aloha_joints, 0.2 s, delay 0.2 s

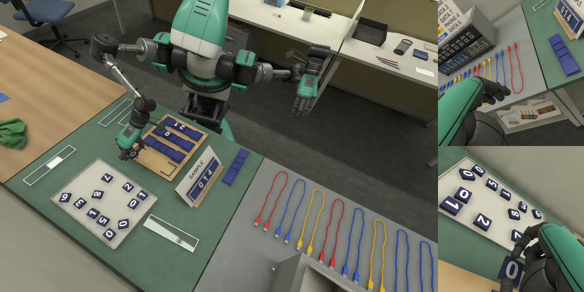R joints 140 33 -116 99 71 -76 91, 652 -132 68, 6 -4 -100, 92 -40 7, 17, tips 18 24 107, 18 68 108, 6 44 63, -10 41 57, -22 41 52. L joints 131 123 -57 124 109 -100 6, 301 459 216, 0 0 -100, -100 0 0, 96, tips 15 12 123, 21 -106 124, 4 -106 125, -13 -107 122, -28 -104 102. Torso joints 85. Base. Camera 1047 261 821, -59 -8 -81, -25 96 9
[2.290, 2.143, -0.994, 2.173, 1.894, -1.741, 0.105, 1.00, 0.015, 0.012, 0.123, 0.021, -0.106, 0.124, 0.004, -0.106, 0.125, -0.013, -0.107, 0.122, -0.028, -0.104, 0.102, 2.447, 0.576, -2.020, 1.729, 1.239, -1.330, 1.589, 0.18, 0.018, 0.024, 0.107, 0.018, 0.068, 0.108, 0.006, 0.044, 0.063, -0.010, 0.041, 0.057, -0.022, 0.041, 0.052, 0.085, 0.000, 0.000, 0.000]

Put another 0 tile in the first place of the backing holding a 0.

[2.291, 2.141, -0.988, 2.171, 1.896, -1.744, 0.106, 1.00, 0.015, 0.012, 0.123, 0.021, -0.106, 0.124, 0.004, -0.106, 0.125, -0.013, -0.107, 0.122, -0.028, -0.104, 0.102, 2.488, 0.465, -1.956, 2.003, 1.245, -1.465, 1.842, 0.02, 0.018, 0.031, 0.104, 0.019, 0.059, 0.105, 0.006, 0.044, 0.063, -0.010, 0.043, 0.056, -0.021, 0.041, 0.051, 0.084, 0.000, 0.000, 0.000]
